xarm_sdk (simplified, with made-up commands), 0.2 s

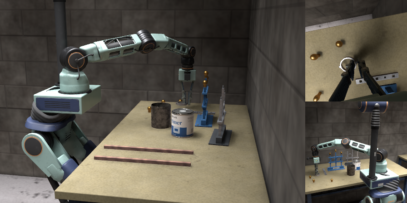R 494 513 42, 0 0 -100, 100 8 0, 14. Base. Camera 675 -1596 533, -17 96 -23, 98 18 0
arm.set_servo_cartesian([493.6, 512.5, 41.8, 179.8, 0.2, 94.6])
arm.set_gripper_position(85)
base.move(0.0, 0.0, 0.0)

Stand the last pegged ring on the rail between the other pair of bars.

arm.set_servo_cartesian([492.6, 512.4, 64.8, 179.9, 0.2, 94.5])
arm.set_gripper_position(0)
